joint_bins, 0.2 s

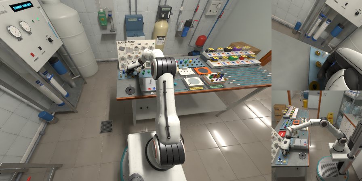R joints 3 46 70 23 69 -112, 756 96 13, 0 0 -100, 36 93 0, 22, tips 23 36 155, 24 97 157, 9 61 105, -14 57 94, -30 55 85. Torso joints 459. Base. Camera 19 148 671, 63 -7 -77, -11 -99 0

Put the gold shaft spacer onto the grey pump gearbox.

128 129 128 129 126 127 40 128 128 128 128 128 128 128 128 128 128 128 128 128 128 128 128 128 128 128
